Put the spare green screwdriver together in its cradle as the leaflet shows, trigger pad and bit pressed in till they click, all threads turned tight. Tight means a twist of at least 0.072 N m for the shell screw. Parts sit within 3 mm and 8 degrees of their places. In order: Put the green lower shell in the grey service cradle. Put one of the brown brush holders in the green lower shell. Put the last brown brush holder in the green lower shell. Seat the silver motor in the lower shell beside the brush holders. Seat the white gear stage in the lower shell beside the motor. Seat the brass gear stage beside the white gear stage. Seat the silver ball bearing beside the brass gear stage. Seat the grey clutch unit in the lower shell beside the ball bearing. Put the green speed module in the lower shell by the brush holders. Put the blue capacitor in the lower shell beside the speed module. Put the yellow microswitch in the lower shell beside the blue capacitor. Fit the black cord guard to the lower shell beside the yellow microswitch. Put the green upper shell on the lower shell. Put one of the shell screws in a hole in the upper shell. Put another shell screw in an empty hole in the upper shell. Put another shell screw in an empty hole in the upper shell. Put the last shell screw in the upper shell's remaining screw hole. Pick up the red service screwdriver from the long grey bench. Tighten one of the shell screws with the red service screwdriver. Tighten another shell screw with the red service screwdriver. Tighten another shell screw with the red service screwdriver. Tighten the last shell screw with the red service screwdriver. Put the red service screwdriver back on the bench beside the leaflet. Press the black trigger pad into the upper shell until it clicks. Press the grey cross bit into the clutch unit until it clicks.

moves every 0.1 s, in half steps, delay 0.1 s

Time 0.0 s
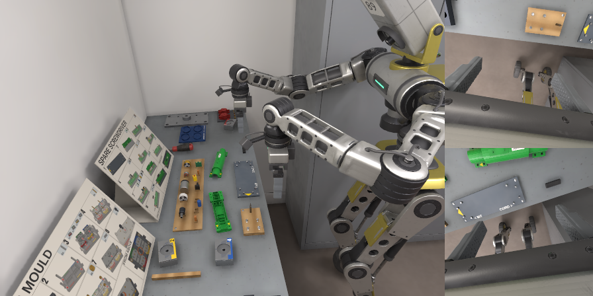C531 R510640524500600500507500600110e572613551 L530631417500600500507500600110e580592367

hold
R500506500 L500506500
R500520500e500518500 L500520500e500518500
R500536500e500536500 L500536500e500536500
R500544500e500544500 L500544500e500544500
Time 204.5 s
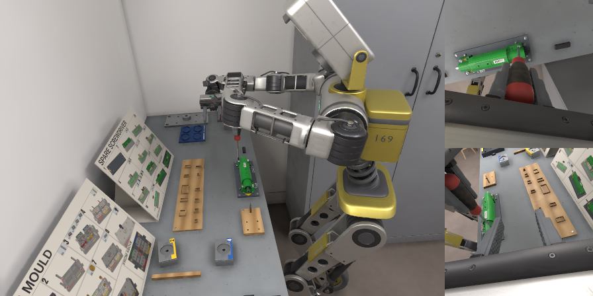C531 R480641539496547412400500505050e551614568 L506645518500600500531500595029e506588446

L499500497500378500500
L499500497500378500500
L501500498500378500500
L501500498500378500500
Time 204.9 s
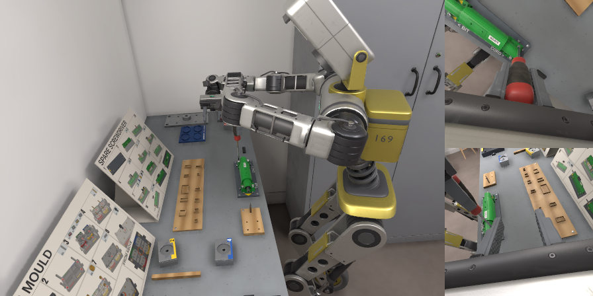C531 R480641539496547412400500505050e551614568 L506645518500600500445500583029e506586446

L501498498500378500500
L501498498500380500500
L500500500499380502500
L502500501499378502500
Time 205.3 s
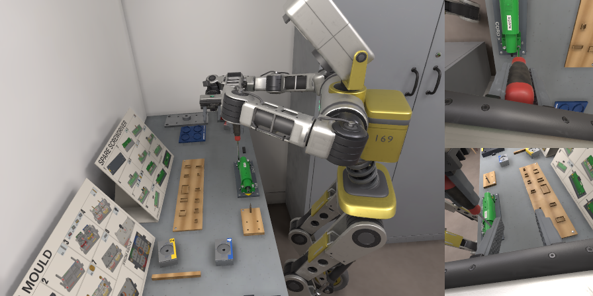C531 R480641539496547412400500505050e551614568 L506645518500600500400500509029e506585446

L504500502502378501500e504480500
L503500499502378501500
L503498499500378500500
L502498501500378500500
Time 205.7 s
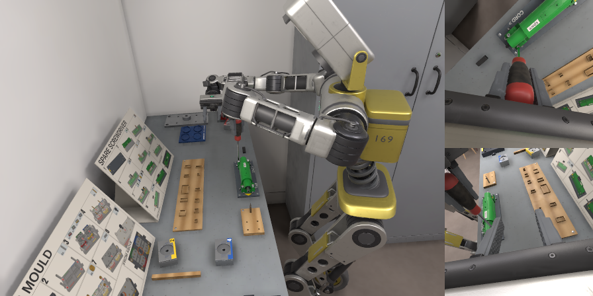C531 R480641539496547412400500505050e551614568 L506645518500600500431500428029e507581446

L501500503500378500500
L501500503500380500500
L499500502500392500500
L500500500500408500500
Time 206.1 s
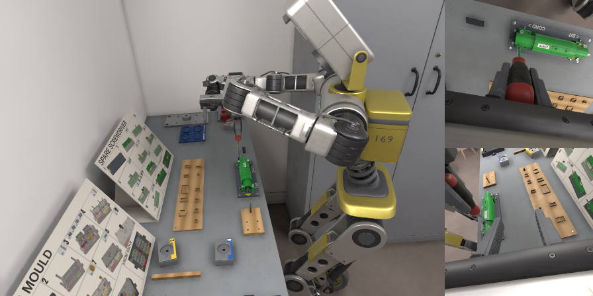C531 R480641539496547412400500505050e551614568 L507645518500600500512500401029e508578447

L500508500500444500500
L500516500500486500500
L500512500500538500500
L501506498500580500500
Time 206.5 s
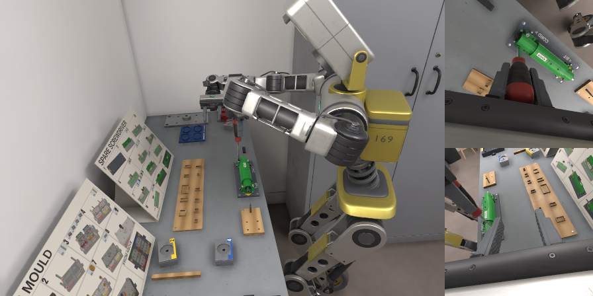C531 R480641539496547412400500505050e551614568 L507647518500600500540500408029e509578447

L499506497500606500500
L499506497498618499500
L499506497498624499500
L499506497500624500500
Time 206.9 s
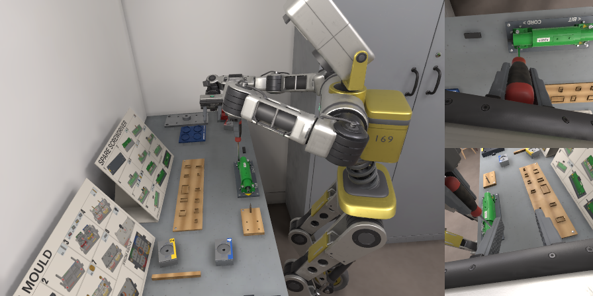C531 R480641539496547412400500505050e551614568 L507647518500600500464500407029e507580447

L499506497500624500500
L498506499498624499500
L498506499498624499500
L498506499498624499500
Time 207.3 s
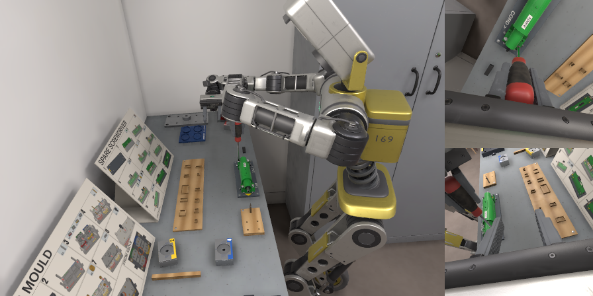C531 R480641539496547412400500505050e551614568 L506647518500600500405500470029e506583446

L498506499500624500500
L498506499500624500500
L497506501498624499500
L497506501498624499500
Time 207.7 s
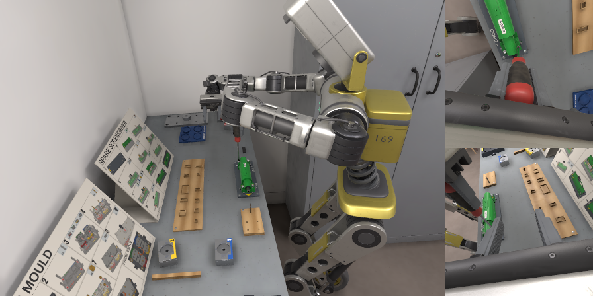C531 R480641539496547412400500505050e551614568 L506647518499600500417499556029e506586446

L499506502498624499500
L500506500500624500500
L500506500500624500500
L500506500498624499500
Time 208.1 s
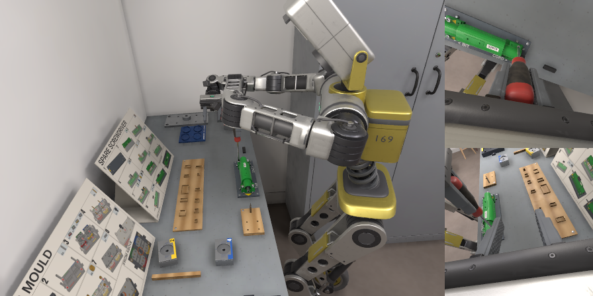C531 R480641539496547412400500505050e551614568 L506647518500600500492500600029e506588446

L499506502498624499500
L502506501498622499500
L502506501500616500500
L503506499500604500500
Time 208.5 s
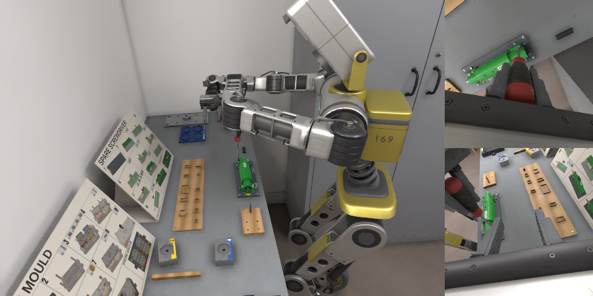C531 R480641539496547412400500505050e551614568 L506647519500600500571500570029e506590446

L500506500500566500500
L500506500
hold
hold
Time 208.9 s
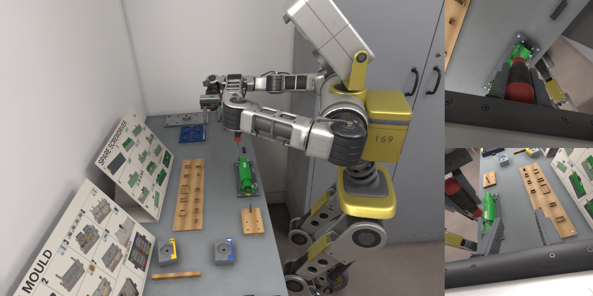C531 R480641539496547412400500505050e551614568 L506647519500600500591500540029e505590446

L500506500500498500500
L500504500500492500500
L500496500
L500486500
L500470500
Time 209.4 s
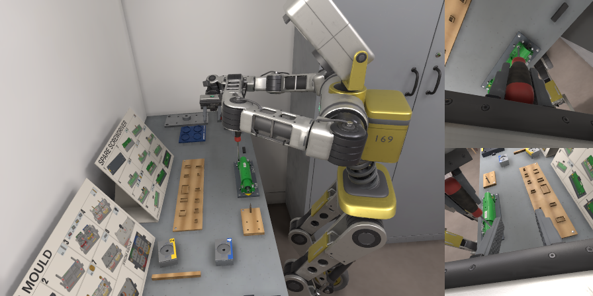C531 R480641539496547412400500505050e551614568 L506647519500600500590500544029e505590446

L500462500500496500500
L503474499500474500500
L504488500500448500500
L506496501500422500500e503486503
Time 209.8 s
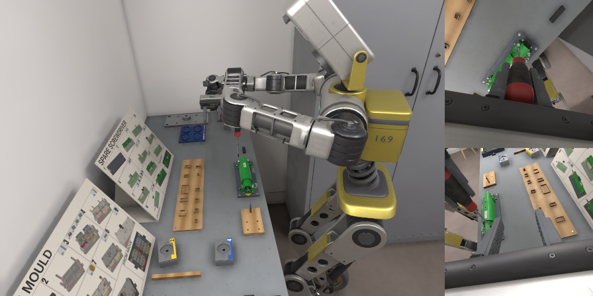C531 R480641539496547412400500505050e551614568 L506641519500600500586500551029e506587446

L509496500500402500500
L509496500500392500500
L507496499500388500500
L507496499500388500500
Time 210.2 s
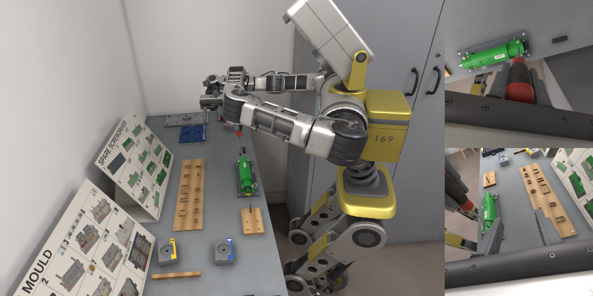C531 R480641539496547412400500505050e551614568 L508640518500600500536500593029e506584446

L509496500500390500500
L510498498500390500500
L510500498500388500500
L509500500500388500500
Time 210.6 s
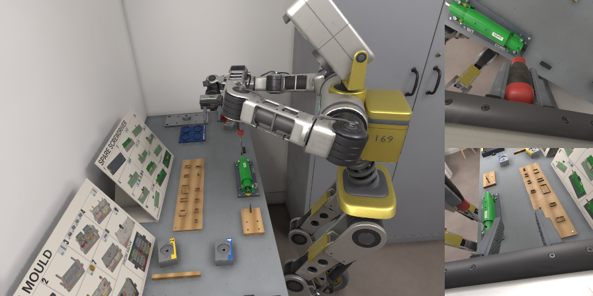C531 R480641539496547412400500505050e551614568 L510639518500600500456500590029e507582446

L509500500500390500500
L512500499500390500500e504482500
L512498499500388500500e506478501
L511498500500388500500
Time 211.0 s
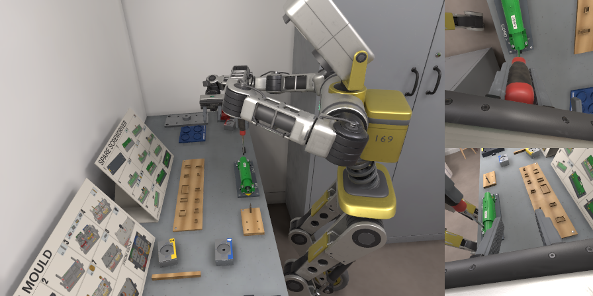C531 R480641539496547412400500505050e551614568 L512639518500600500404500530029e507579446

L511500500500388500500
L511500500500390500500
L511500500500390500500
L510500502500390500500
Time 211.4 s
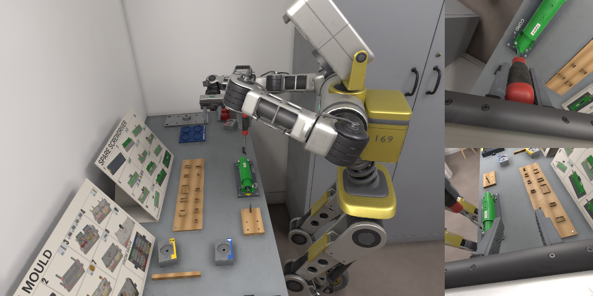C531 R480641539496547412400500505050e551614568 L514639518500600500413500450029e509576447

L508498501499392502500
L508498501499410502500
L506500501500432500500
L504500500500462500500
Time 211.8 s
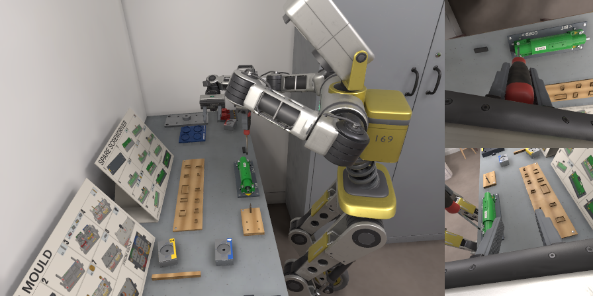C531 R480641539496547412400500505050e551614568 L516639518500600500471500404029e511572447

L501500498500486500500
L500500500
hold
L500502500
